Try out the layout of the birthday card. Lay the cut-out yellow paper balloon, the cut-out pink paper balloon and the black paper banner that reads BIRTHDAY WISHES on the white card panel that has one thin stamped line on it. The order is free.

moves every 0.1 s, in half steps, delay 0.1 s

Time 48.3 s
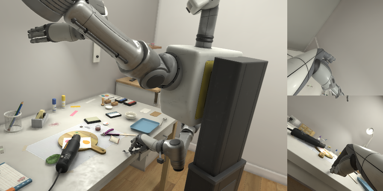C517 R500648493444577532434436538000t517543635i518557636m507547579r489543570e582624546 L404517480435524572572490568104t509510633i525388635m507387635r489387631e447486380

Rt501508498m500500497r500501497
Rm500500497
Rt501508498i501493498r500501498e530510485
Re569522461
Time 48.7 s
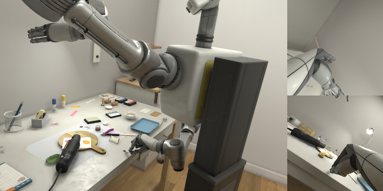C517 R500648493444577532434436538000t517543635i518557636m507547575r489544566e582624546 L404517480435524572572490568104t509510633i525388635m507387635r489387631e447486380

R504498499e592526444
Re594522435
Re592516428
Re587510421
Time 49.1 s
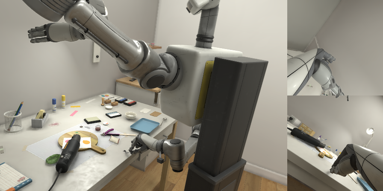C517 R500648492445577532433436539000t517543636i518557636m507547574r489545566e603630532 L404517480435524572573490568104t509510633i525388635m507387635r489387631e448486380

Re581506415
Re576500409
Re569494406
Re558488407
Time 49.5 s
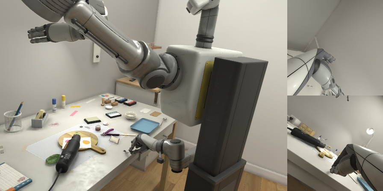C517 R500648493445577532433436539000t517543636i518557636m507547574r489545566e619630514 L404517480435524572573490568104t509510633i525388635m507387635r489387631e447487380

R502488500
R500474502
R495456505
R488442507500498502500e487502493
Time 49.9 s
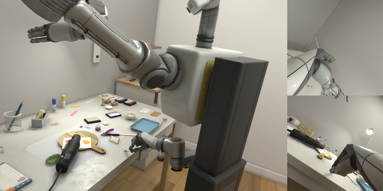C517 R500643493444577532434436538000t517543636i518557636m507547574r489545566e623629506 L404517480435524572573490568104t509510633i525388635m507387635r489387631e447487381

R469434517498488501500e474506514
R445436530495476503500e458510543
R424458541494466507500e442512576
R410482546492462508500e430508602
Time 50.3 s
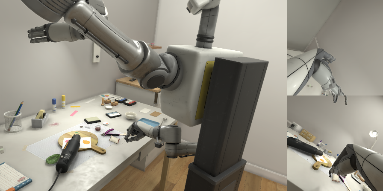C517 R489632498439576521430436530000t517543636i518557636m507547574r489545566e615630513 L404517479435524572572490568104t509510633i525388635m507387635r489387631e447487381

R403498550492462506500e421498619
R401500550493462504500e419488612
R399502549492460506500e417480609
R401500550490460506500
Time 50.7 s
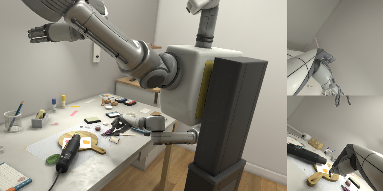C517 R468632507433575499426434514000t517543636i518556636m507547574r489545566e599629536 L404517480435524572572490568104t509510633i525388635m507387635r489387631e447486381

R401500552490460506500
R400502554492462506500
R398502553492462506500
R396500553492462506500
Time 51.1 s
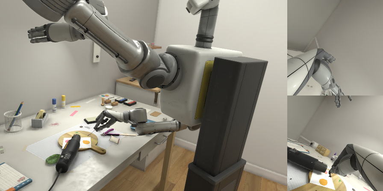C517 R446632516434571477427431497000t517543636i518556636m507547574r489545566e580620555 L404517480435524572572490568104t509510633i525388635m507387635r489387631e448486380

R397502551493468504500
R399504543495478503500
R412520507498488501500
R436538468
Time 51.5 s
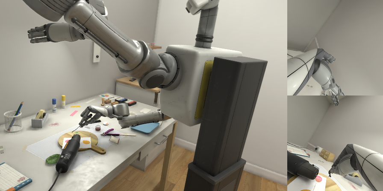C517 R426634522437568463431429487000t517543636i518556636m507547574r489545566e559611558 L404517480435524572572490568104t509510633i525388635m507387635r489387631e448486380

R492550467
R546550489
R566548508
R553542509
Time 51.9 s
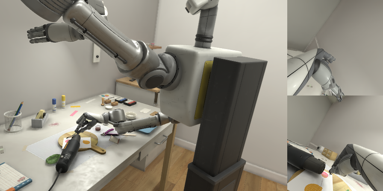C517 R428643518437568463431429487000t517543636i518557636m507547574r489545566e559615551 L404517480435524572573490568104t509510633i525388635m507387635r489387631e448486380

R532532506
R516520502
R508508500
hold
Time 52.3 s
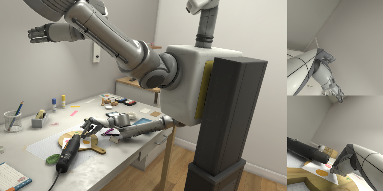C517 R434649519437568463431429487000t517543636i518557636m507547574r489545566e566618550 L404517480435524572572490568104t509510633i525388635m507387635r489387631e448486380

R504498501
hold
hold
R500496500t501505498i501496499m500500501r500500501
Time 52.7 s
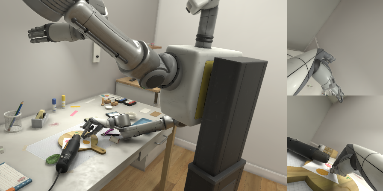C517 R434649519437568463430429487000t517543636i518557636m507547574r489545566e566618550 L404517480435524572573490568104t509510633i525388635m507387635r489387631e448486380

R502494500t500498499i500503500m500500504r500499503
R504492499t499494499i499508500m500500506r500499505
R506494499t499493499i498510500r500499505
R518494502i499509499
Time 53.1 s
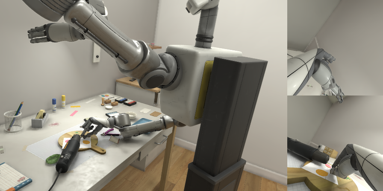C517 R434648519437568463430429487000t517540635i518560636m507547579r489544569e567618550 L404517480435524572572490568104t509510633i525388635m507387635r489387631e448486380

R533492508t500502500i500500499r500500501
R527472523500500498500t500501500i500500499
R512444536499498496500t500497500i500503500
R505420548501498486500t499492499i499508500
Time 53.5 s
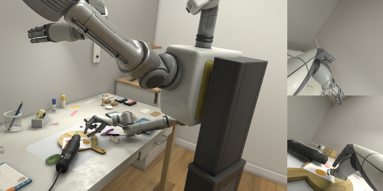C517 R438644522438569463430430487001t516538634i517563635m507547580r489543571e571618555 L404517480435524572573490568104t509510633i525388635m507387635r489387631e448486380

R509408554503500478500t498489500i499511501
R522404553505500472500t498489500i499511500
R531410549505498470500t498489500i500511500
R531426541505498470500t498489500i500511500
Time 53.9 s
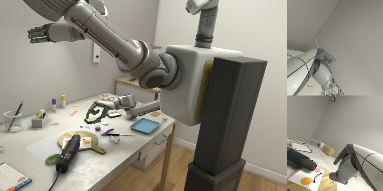C517 R441627533450579465420442486019t514526634i516576635m507547580r489543571e568597582 L404517480435524572572490568104t509510633i525388635m507387635r489387631e448486380

R525442531505500472500t498489500i500511500e462336577
R518462521503500480500e470378546
R511476513503500488500e482428522
Re492470508
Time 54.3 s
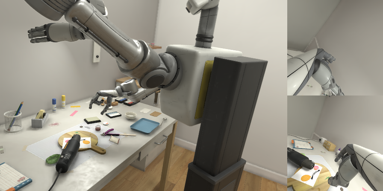C517 R446617539463587467411456484037t513514634i516588635m507547580r489543571e562565600 L404517480435524572572490568104t509510633i525388635m507387635r489387631e448486380

hold
hold
hold
hold
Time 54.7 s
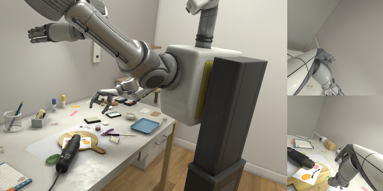C517 R447616539464588467411458484038t512514634i516588635m507547580r489543571e561562601 L404517480435524572572490568104t509510633i525388635m507387635r489387631e448486380

hold
hold
hold
hold
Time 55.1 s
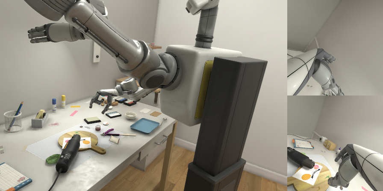C517 R446616539464588467411458484038t512514634i516588635m507547580r489543571e561562601 L404517480435524572572490568104t509510633i525388635m507387635r489387631e448486380

hold
hold
hold
hold
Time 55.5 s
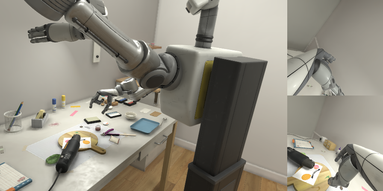C517 R446616539464588467411458484038t512514634i516588635m507547580r489543571e561562601 L404517480435524572572490568104t509510633i525388635m507387635r489387631e448486380

done
